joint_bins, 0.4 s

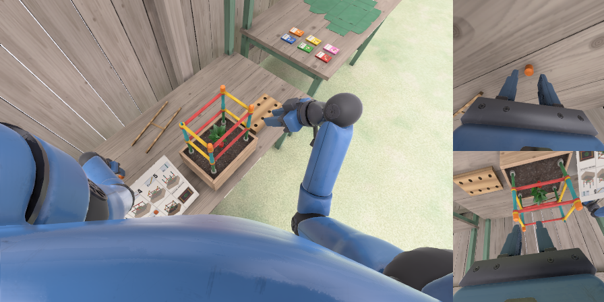R joints -5 12 131 35 -111 -31, 489 -59 1147, 34 57 -75, -86 52 0, 32. L joints 61 18 52 5 -65 -39, 315 608 731, 11 5 -99, -40 92 0, 42. Torso joints 763. Base. Camera 91 12 1668, 44 9 -90, 19 -98 0

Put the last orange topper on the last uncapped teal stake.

128 128 128 128 128 128 88 128 146 76 130 162 124 13 128 128 128 128
